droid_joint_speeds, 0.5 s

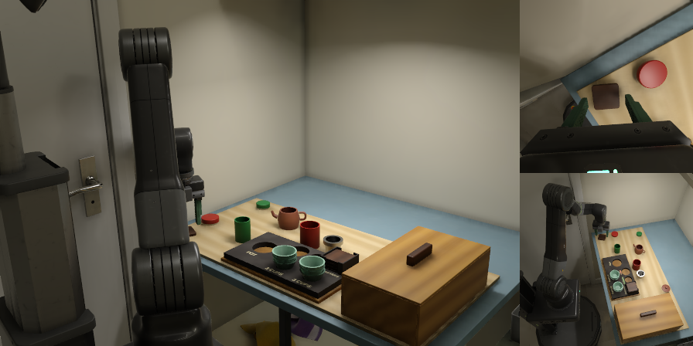R joints -65 40 86 0 51 -11, 336 434 43, 2 5 -100, 97 -25 0, 68. Torso joints 397. Base. Camera -339 -805 641, 57 76 -32, 79 -61 -3

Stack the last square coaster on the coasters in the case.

[0.00, 0.03, 0.02, 0.00, -0.05, 0.00, 0.38, 0.000, 0.000, 0.000, 0.000]
